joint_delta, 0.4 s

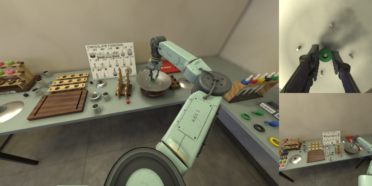R joints 42 104 -87 76 -77 96 -130, 820 -25 127, 0 0 -100, -26 -97 0, 25. Torso joints 618. Base. Camera 237 10 549, 70 9 -71, 12 -99 0

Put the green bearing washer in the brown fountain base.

R502494496505495493502491 B500500500
